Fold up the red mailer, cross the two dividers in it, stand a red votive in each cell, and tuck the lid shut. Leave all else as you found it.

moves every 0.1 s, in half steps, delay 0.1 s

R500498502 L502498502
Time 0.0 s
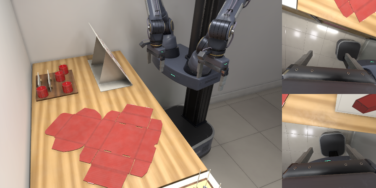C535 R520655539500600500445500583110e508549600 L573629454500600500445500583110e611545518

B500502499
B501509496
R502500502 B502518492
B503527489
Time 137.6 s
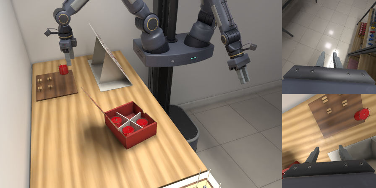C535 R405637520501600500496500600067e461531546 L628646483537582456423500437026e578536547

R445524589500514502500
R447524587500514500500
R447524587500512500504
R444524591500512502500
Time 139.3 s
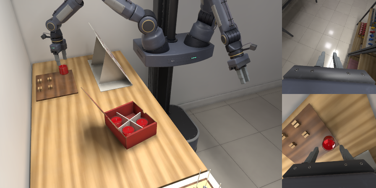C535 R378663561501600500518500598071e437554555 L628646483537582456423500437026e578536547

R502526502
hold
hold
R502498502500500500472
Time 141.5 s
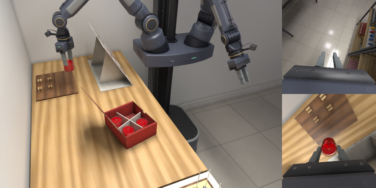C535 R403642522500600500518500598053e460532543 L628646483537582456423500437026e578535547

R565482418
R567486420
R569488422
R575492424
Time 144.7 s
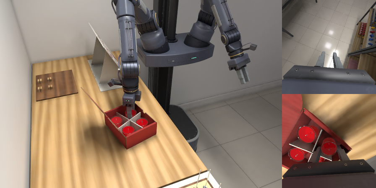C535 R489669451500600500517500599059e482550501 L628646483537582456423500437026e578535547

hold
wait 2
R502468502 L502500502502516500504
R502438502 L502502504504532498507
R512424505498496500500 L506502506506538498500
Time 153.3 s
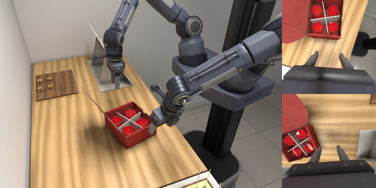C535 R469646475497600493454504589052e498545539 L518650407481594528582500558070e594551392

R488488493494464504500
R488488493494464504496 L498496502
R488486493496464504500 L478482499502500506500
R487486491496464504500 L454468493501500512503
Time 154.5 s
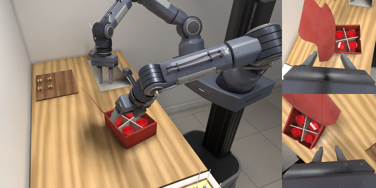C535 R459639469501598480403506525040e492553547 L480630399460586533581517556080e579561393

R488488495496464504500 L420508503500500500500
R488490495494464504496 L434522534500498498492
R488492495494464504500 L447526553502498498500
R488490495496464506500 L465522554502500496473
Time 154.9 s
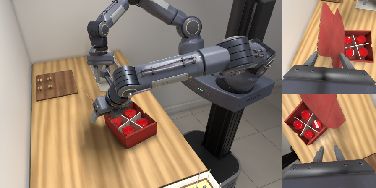C535 R456637467504597477400503497036e490557548 L465633404461586534581515557072e564570399

R490492497496464506500 L497506546507500490500
R492494498494466502496 L530488534511498485462
R494492494484472497500e483536515 L546482531511500485500
R494492492477480491500 L546482531509500487490
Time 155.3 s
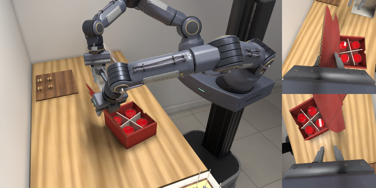C535 R454635466509595472404501472032e487562549 L468633412469587539582503558021e563568401

R494494496473482488500 L546488531507500490490
R496492494471482486497 L542492529502500498480
R496492494469482486500 L533496520
R496492494469482486500 L523498513498500502500
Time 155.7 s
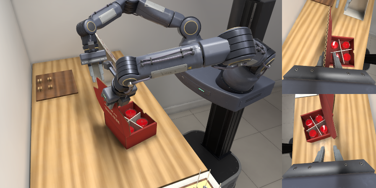C535 R452634465524585454409503458029e484572555 L476631418472587541582499558017e569562399

R498494494471484486500 L512502507
R498492496471484486496 L504504504500500502500
R496492498471482488500 L502506502
R496494498473484488500 L502508502
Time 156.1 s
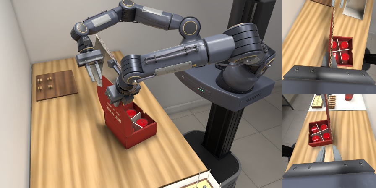C535 R451632464539570441416501446025e481584557 L477631419471587540582500558002e571560399

R498496498483490491500 L500510500
hold
hold
L502510502
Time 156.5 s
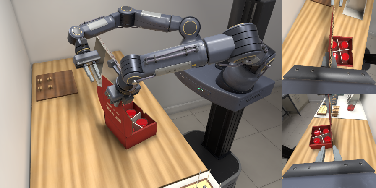C535 R450632464545564437418500442025e480588555 L477631419472587541582500558002e570560399

hold
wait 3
R502498498
hold
hold
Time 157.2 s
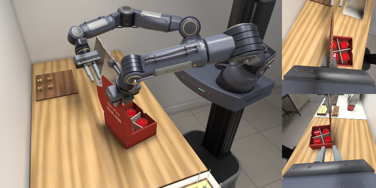C535 R451632463544564437418500442025e480588555 L477631419471587540582500558002e570560399

hold
hold
R504498500e502480494
Re505462488
Re505458484
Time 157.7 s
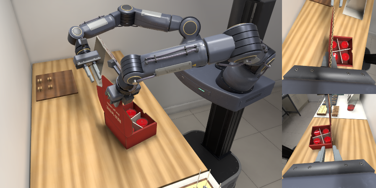C535 R451632463544564437418500442025e481584554 L477631419471587540582500558002e570560399

Re505464482
Re505466480
Re505470478
Re507470478
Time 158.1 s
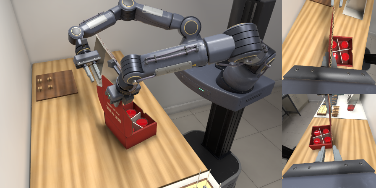C535 R451632463544564437418500442025e482576551 L477631419471587540582500558002e570560399

hold
hold
hold
R512526473
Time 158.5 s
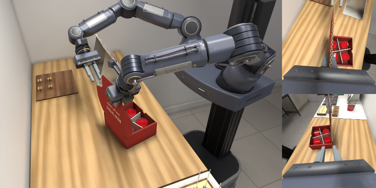C535 R451632463544564437418500442025e483573549 L477631419471587540582500558002e570560399

R523548449
R530536466
R532510500
R545498517
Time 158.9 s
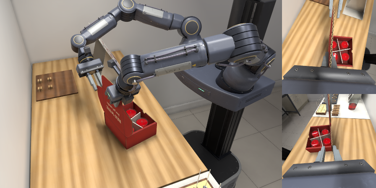C535 R456639457544564437418500442025e482575547 L477631419471587540582500558002e570560399

R563498512
R571498492
R568498474
R555498459
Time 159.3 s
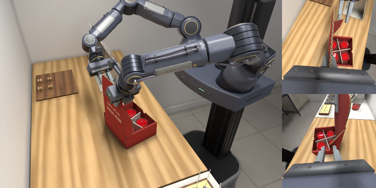C535 R470639456544564437418500443025e484569552 L478631419471587540582500558002e570560399

R537498450
R519498445
R503498444
R483498447
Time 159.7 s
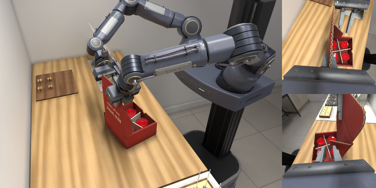C535 R474639445545564438418500442025e484570544 L477631419471587540582500558002e570560399

R471498456
R477498475
R494498498
R516498531
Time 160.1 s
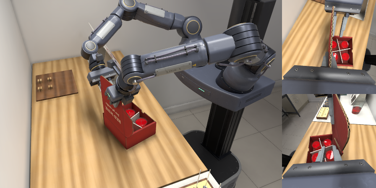C535 R471639439545564438419500442025e483573538 L477631418470587540580500559002e571560399

R528498564
R507498583
R481494577502500502503
R480464533512500509500
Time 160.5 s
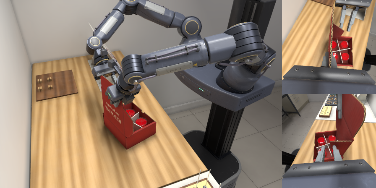C535 R471638454544565437418500443025e485568551 L477631419470587540580501559002e571560399

R493432486523500515507
R500412460529500520500
R499412458529500520503
R498410460529500520500
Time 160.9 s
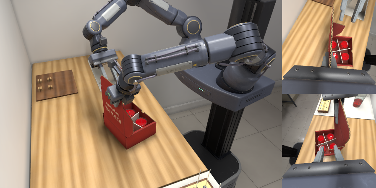C535 R470622448534580451418500443035e492553540 L477631419470587540580500559002e571560399

R499410458529500520503
R497426454529500520500
R497450448529498520500
R499498444525500518500
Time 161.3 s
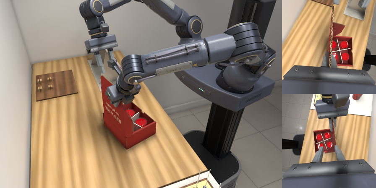C535 R469606438521593471418500442038e499548521 L477631419470587540580500559002e571560399

R503544444517500513492
R506570460510500507500
R509566479504500502462
R508540492
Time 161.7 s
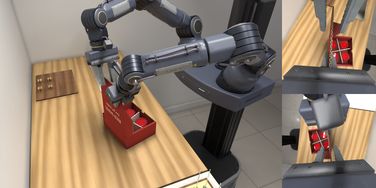C535 R470618429515597480418501442016e500554509 L477631419470587540581500559002e571560399

R504512500
hold
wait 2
R502502500498500500500 L502506502500502500523
R502502498498498500500 L502502502
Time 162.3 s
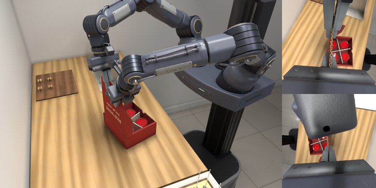C535 R470619429515597480419500442002e500554509 L477631419471587540581500559002e571560399

hold
L504502498502502500500
L521510479512500507500
L539520454519500515500
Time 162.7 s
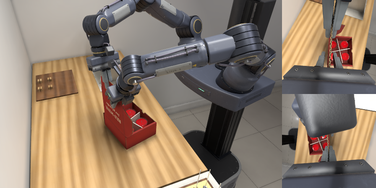C535 R470619428515597479419500441002e500554508 L478631418471586542582500558025e573561396

L552522437525498520500e570550432
L556524433527498520500e574562434
L554524435527498518500
L547520447523500515500
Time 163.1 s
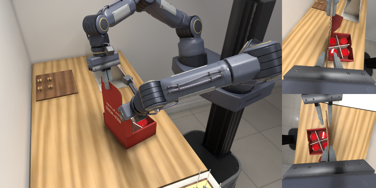C535 R470619428515597479419500441002e500555509 L489637405459572556581500559025e589573383

L539512476513500511500
L529502510
L528498540
L530498560
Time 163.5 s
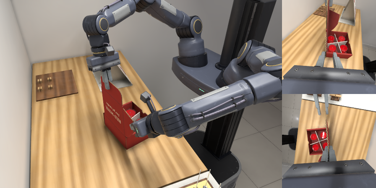C535 R470619428515597479419500441002e500555509 L497639401454564562581500559026e597574380

L518498571
L498500574
L478500565
L465498554
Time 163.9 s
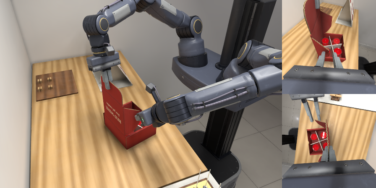C535 R470619428515597479419500441002e500555508 L499639415455564561581500559025e597571381

L458498536
L451498523
L448498503
L448498491
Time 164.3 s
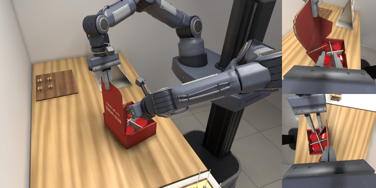C535 R470619428515597479419500441002e500555508 L489639421455565562581500559025e587573384

R504502502500500498500 L467498490
L492498498
L532498504
L568498504
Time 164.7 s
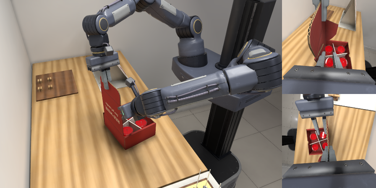C535 R469619428514597479418499442002e500554509 L485639420455564562581500559025e586573384

L579498479
L571504456498500498500
L550528469490500491500
L532554496481500485503
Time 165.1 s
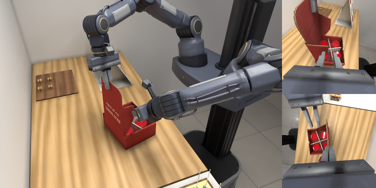C535 R470619428515597479419500441002e500555508 L500640415455566560580500560025e598569381

L521564511475500482500
L513564513475500482505
L505562512475500482500
L497560514477500483500
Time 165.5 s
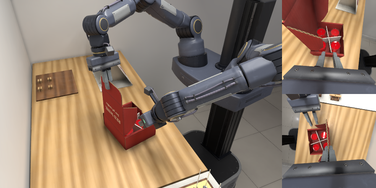C535 R470619428515597479419500441002e500555508 L504654417465581548580500559030e589565386

L495552510485500489500
L498542504
L502524502
hold
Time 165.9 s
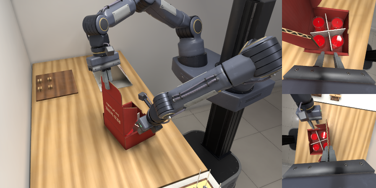C535 R470619428515597479419500441002e500555508 L503663418470586541580500559030e583566388

hold
R485504489491500512500
R467508476482500525500
R458514469478500531500
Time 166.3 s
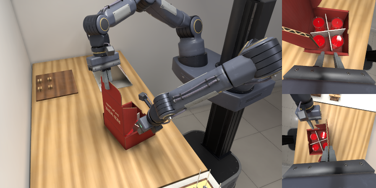C535 R468619426509596475419492442002e501553510 L503663418470586541581500559030e583566388

R454522467478500531500
R450532465476498531500
R452540467478498531500
R458548469478500531500
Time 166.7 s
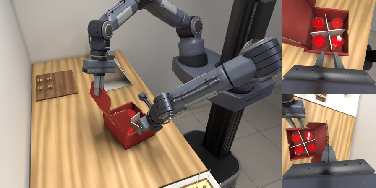C535 R458624419487591460424465445002e500553511 L503663418470586541580500559030e583566388

R463552474478500529500
R469554478478500529500
R475552482480500529500
R483550487480500529500
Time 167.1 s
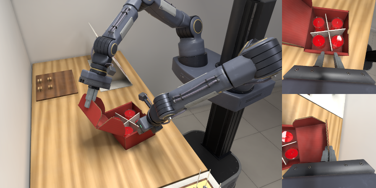C535 R449634413467577445435439454002e500555508 L503663418470586541580500559030e583566388

R490548491480498527500
R496540496482498525500
R500530498482500525500e580508401
R504520500482500527500e584524401
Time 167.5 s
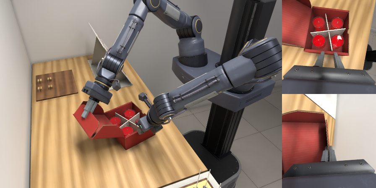C535 R447643411454560434450421464002e513556492 L503663418470586541580500559030e583566388

R504510502480500529500
R504506502480502531500
R504504504480502531500
R510484509493502512500
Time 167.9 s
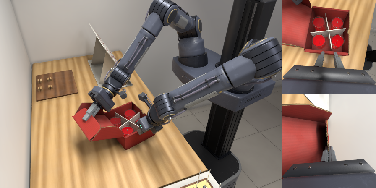C535 R447646411444537426469408478002e525565476 L503664418470586541580500559030e583566388

R517458513511502487500
R525444518520502473500
R531442522522502471500
R533448524522502471500
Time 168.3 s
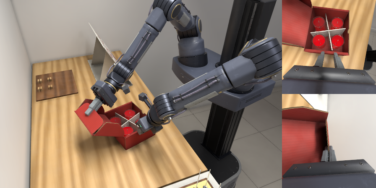C535 R451637414448548429460413471002e524548489 L503664418470586541580500559030e583566388

R535454524520500471500
R527466520515500481500
R513484509506500492500
hold
